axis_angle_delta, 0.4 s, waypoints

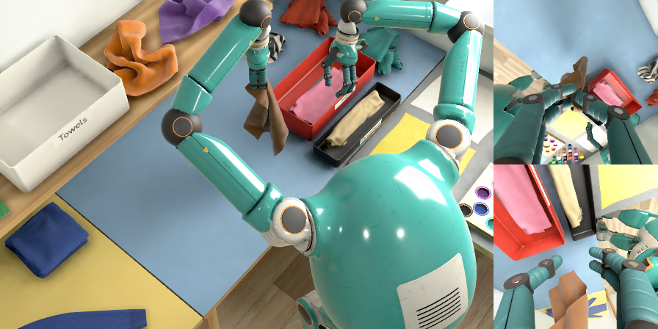R 448 -142 234, -17 26 -95, -98 -13 14, 39, tips 0 -29 145, 12 28 147, -12 28 147. L 447 107 396, 6 -3 -100, 89 -44 6, 0, tips 0 5 143, 12 -8 145, -12 -7 145. Base. Camera -539 610 1614, 52 -24 -82, -47 -88 -4

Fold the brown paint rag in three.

right position: 0.5 1.9 1.5; rotation: 0.84 0.40 0.36 6.6; gripper: 4.2; thumb: 0.0 -0.1 0.0; index: 0.0 0.1 0.0; middle: 0.0 0.1 0.0
left position: -0.5 0.5 -0.3; rotation: 0.01 0.01 -1.00 10.8; gripper: 0.0; thumb: 0.0 -0.4 -0.2; index: 0.0 0.4 -0.2; middle: 0.0 0.4 -0.2
